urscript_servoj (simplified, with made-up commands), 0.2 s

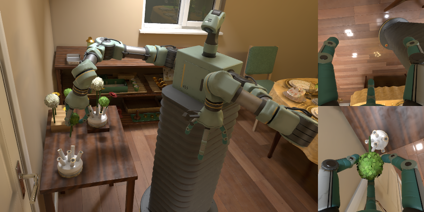R joints 100 27 -101 77 -130 109 101, 624 -218 299, 17 -22 -96, -5 97 -24, 49, tips 0 -35 146, 30 17 146, -25 14 146. L joints 103 62 -77 129 -118 131 -67, 354 282 378, 0 0 -100, 0 -100 0, 142, tips 0 82 147, 71 -41 147, -71 -41 147. Torso joints 442. Base. Camera 1022 679 940, -62 -60 -50, -73 67 10
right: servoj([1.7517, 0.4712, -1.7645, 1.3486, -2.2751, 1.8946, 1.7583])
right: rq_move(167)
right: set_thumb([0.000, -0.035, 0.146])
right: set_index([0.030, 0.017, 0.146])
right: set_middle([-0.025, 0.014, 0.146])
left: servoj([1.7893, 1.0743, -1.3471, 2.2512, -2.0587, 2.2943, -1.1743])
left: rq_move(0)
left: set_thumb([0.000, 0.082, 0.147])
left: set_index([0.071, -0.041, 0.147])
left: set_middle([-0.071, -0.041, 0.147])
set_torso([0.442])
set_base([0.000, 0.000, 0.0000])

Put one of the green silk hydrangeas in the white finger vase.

right: servoj([1.6979, 0.2812, -1.7677, 1.1615, -2.2915, 1.8799, 1.7852])
right: rq_move(193)
right: set_thumb([0.000, -0.032, 0.146])
right: set_index([0.026, 0.014, 0.145])
right: set_middle([-0.022, 0.012, 0.145])
left: servoj([1.7890, 1.0748, -1.3462, 2.2517, -2.0578, 2.2939, -1.1737])
